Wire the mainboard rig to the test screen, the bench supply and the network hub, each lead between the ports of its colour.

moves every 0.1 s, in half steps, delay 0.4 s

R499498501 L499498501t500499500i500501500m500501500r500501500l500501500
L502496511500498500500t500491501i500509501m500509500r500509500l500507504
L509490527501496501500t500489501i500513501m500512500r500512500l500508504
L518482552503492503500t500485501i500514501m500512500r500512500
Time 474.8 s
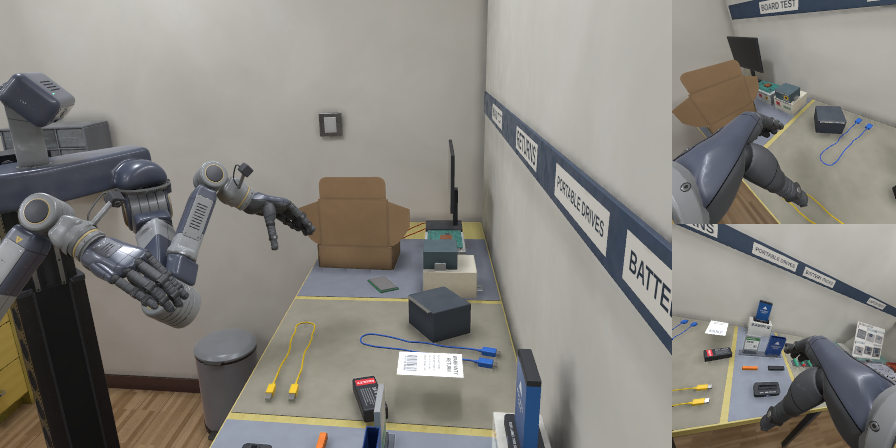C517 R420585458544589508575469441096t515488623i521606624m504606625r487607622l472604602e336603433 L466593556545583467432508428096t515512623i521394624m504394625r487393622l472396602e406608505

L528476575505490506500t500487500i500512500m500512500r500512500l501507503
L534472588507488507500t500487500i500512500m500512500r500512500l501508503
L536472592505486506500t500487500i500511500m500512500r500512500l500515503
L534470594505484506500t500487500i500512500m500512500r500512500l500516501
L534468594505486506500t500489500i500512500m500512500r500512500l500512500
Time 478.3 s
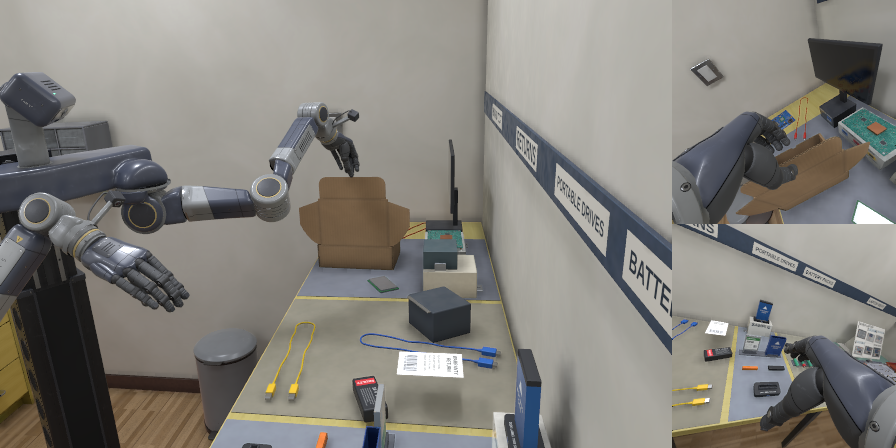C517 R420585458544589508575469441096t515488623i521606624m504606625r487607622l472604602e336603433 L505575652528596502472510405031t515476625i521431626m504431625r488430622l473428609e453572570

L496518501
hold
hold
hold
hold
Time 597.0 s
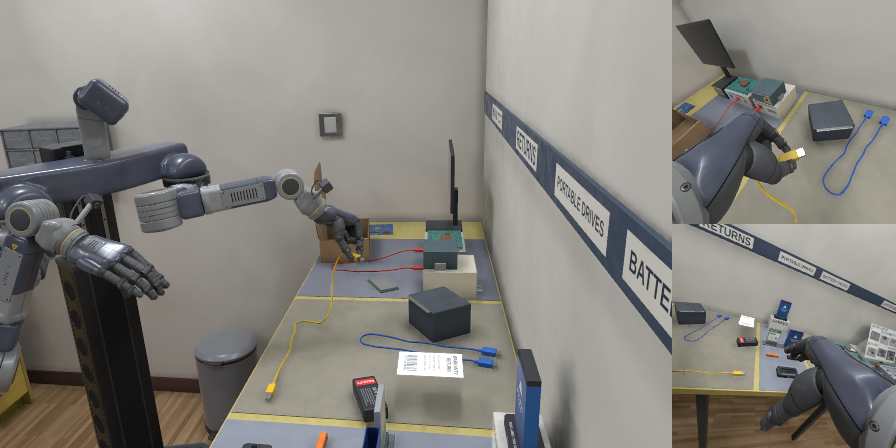C517 R403590482543589513580469449096t515488623i521606624m504606625r487607622l472604602e327622473 L504608564526591469425499434004t516469625i517444626m506455563r490457556l478458551e394568541

L531518596500476500500e566512518
L531524596500476500500e566516521
L530530595500476500500
L530532595500476500500
L528536593500476500500e564528534
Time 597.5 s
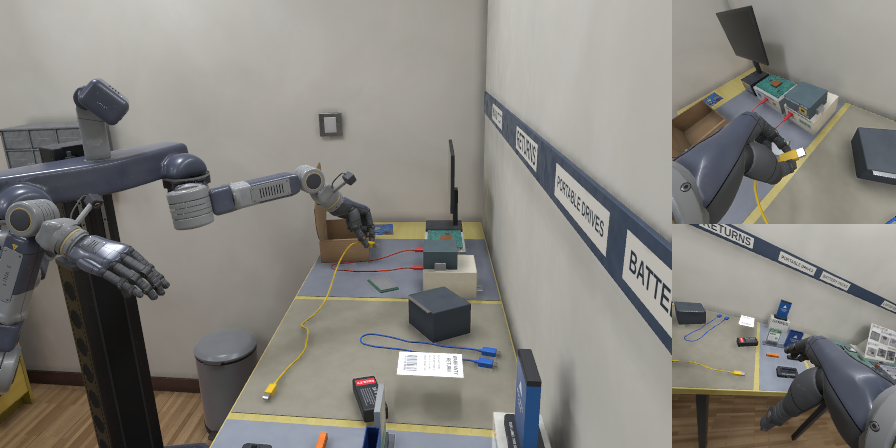C517 R403590482543589513580469449096t515488623i521606624m504606625r487607622l472604602e327622473 L514611594533591477444499417004t516469625i517444626m506455563r490457556l478458551e415569545

L530538592501476499500e563528540
L530536592501476499500e562530544
L529536590500476500500t503477492i503521491
L529536590499476499500t503479493i503520492
L532540585499478499500i503519492
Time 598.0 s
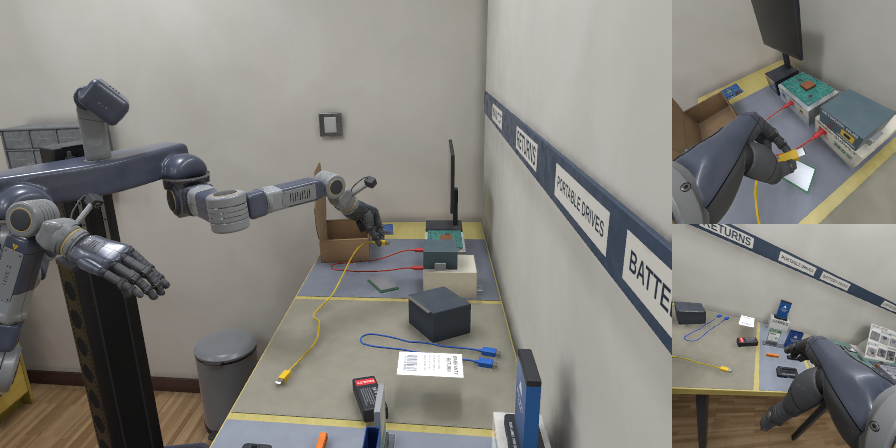C517 R403590482543589513580469450096t515488623i521606624m504606625r487607622l472604602e327622473 L523620618537592484463499407004t516469625i517444626m506455563r490457556l478458551e430574552

L536548575500480500500t503477492i504521491e548540562
L536546551501486499500t502474490i504525488e537532553
L529536520501494499500t503470488i501530484
L514520501t504472489i504528486
L503506497t503480493i503519491m500499499
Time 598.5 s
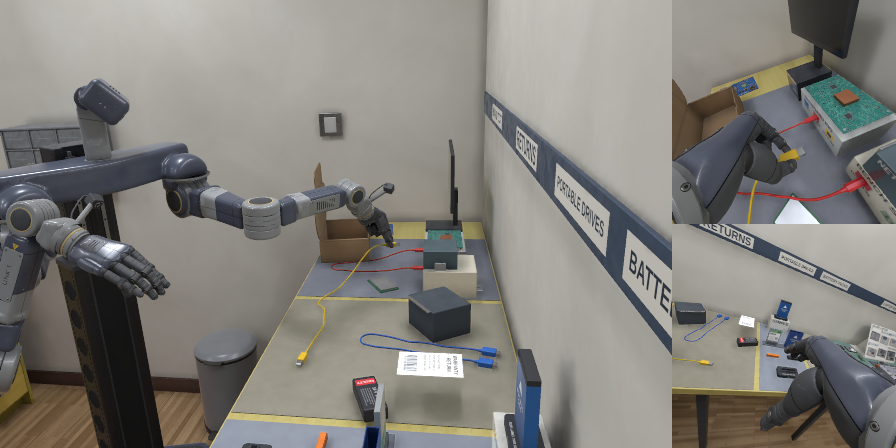C517 R403590482543589513580469449096t515488623i521606624m504606625r487607622l472604602e327622473 L533632644540592493486499401004t517468625i521444626m506455563r490457556l478458551e449585570

L499500499i503519492
hold
Lt501480493
hold
hold
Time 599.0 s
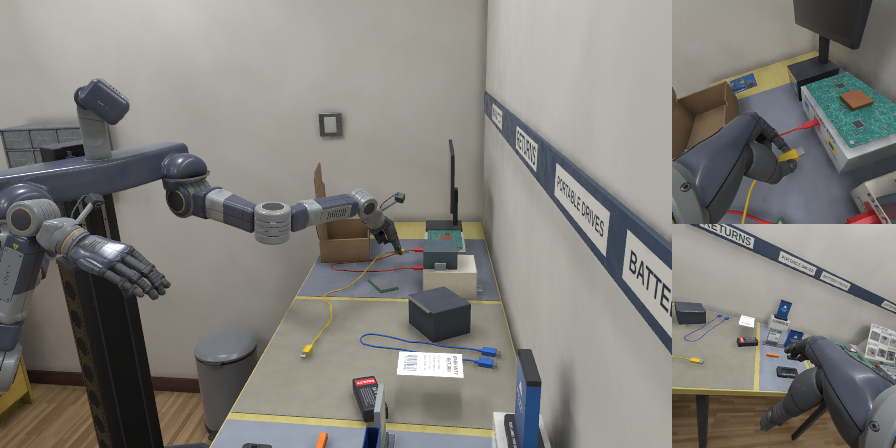C517 R403590482543589513580469449096t515488623i521606624m504606625r487607622l472604602e327622473 L538638647540591495489500401004t518468625i516444626m506455562r490457556l478458551e452589574

hold
hold
L496496498
hold
hold
hold
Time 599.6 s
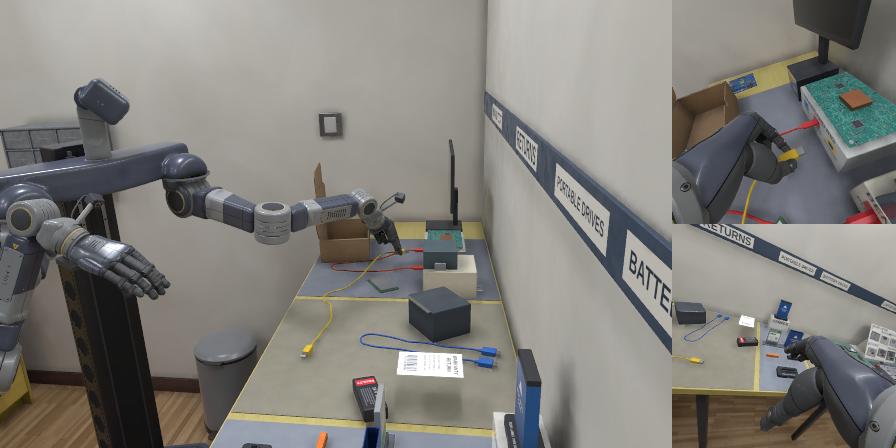C517 R403590482543589513580469450096t515488623i521606624m504606625r487607622l472604602e327622473 L538638647540591495489500401004t518468625i517444626m506454562r490457556l478458551e452589574

L503502500
L510504499500502500500
L520506498500506500500
L527508497500508500500
L529510496500508500500t500481493i503521491m500501501
L527510497500506500500
